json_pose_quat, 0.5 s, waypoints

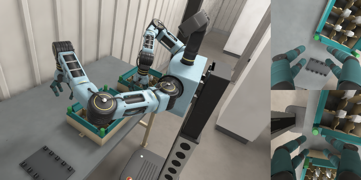R 254 48 161, 3 0 -100, 99 15 3, 43, tips 19 -30 131, 19 30 131, -19 25 130, -19 -25 130. L 502 347 216, 0 0 -100, -96 -29 0, 49, tips 18 33 131, 19 -32 131, -19 -32 131, -19 32 131. Base. Camera -1 844 760, 26 -78 -57, -89 -43 17
{"right": {"position": [0.254, 0.048, 0.161], "rotation": [0.010, 0.652, 0.758, 0.012], "gripper": 0.043, "thumb": [0.019, -0.030, 0.131], "index": [0.019, 0.030, 0.131], "middle": [-0.019, 0.025, 0.130], "ring": [-0.019, -0.025, 0.130]}, "left": {"position": [0.502, 0.347, 0.216], "rotation": [0.001, 0.803, -0.596, 0.000], "gripper": 0.049, "thumb": [0.018, 0.033, 0.131], "index": [0.019, -0.032, 0.131], "middle": [-0.019, -0.032, 0.131], "ring": [-0.019, 0.032, 0.131]}, "base": [0.000, 0.000, 0.000]}

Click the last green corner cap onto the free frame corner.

{"right": {"position": [0.253, 0.048, 0.215], "rotation": [0.011, 0.652, 0.758, 0.010], "gripper": 0.049, "thumb": [0.019, -0.033, 0.131], "index": [0.019, 0.033, 0.131], "middle": [-0.019, 0.033, 0.131], "ring": [-0.019, -0.033, 0.131]}, "left": {"index": [0.019, -0.034, 0.131], "middle": [-0.019, -0.033, 0.131], "ring": [-0.019, 0.033, 0.131]}}
